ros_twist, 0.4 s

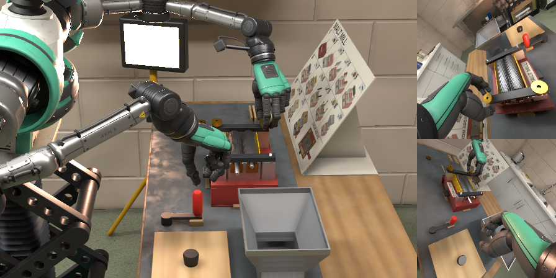R 414 -269 203, 0 0 -100, 82 57 0, 18, tips 15 31 124, 23 63 125, 6 64 125, -10 40 66, -21 39 60. L 570 70 146, -1 0 -100, -30 95 0, 31, tips 15 -24 124, 24 -70 126, 6 -70 125, -10 -41 66, -21 -39 60. Base. Camera 385 -1299 858, 3 87 -49, 100 -4 0

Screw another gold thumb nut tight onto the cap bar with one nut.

right_twist: {linear: {x: 0.000, y: 0.000, z: 0.000}, angular: {x: 0.00, y: 0.00, z: 0.00}}
right_gripper: {position: 0.018}
right_thumb: {thumb_x: 0.000, thumb_y: 0.000, thumb_z: 0.000}
right_index: {index_x: 0.000, index_y: 0.000, index_z: 0.000}
right_middle: {middle_x: 0.000, middle_y: 0.000, middle_z: 0.000}
right_ring: {ring_x: 0.000, ring_y: 0.000, ring_z: 0.000}
right_little: {little_x: 0.000, little_y: 0.000, little_z: 0.000}
left_twist: {linear: {x: -0.002, y: -0.002, z: -0.002}, angular: {x: 0.00, y: 0.02, z: 1.66}}
left_gripper: {position: 0.031}
left_thumb: {thumb_x: 0.000, thumb_y: 0.000, thumb_z: 0.000}
left_index: {index_x: 0.000, index_y: 0.000, index_z: 0.000}
left_middle: {middle_x: 0.000, middle_y: 0.000, middle_z: 0.000}
left_ring: {ring_x: 0.000, ring_y: 0.000, ring_z: 0.000}
left_little: {little_x: 0.000, little_y: 0.000, little_z: 0.000}
cmd_vel: {linear: {x: 0.000, y: 0.000}, angular: {z: 0.000}}
